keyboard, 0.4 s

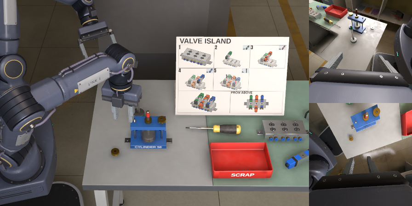R -100 989 1009, 0 100 0, 96 0 -28, 40. L -208 1058 1420, 35 65 -67, -91 6 -41, 110. Base. Camera 2037, 0 68 73, 100 0 0

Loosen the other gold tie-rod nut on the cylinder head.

R> d8 r12 w8 e1
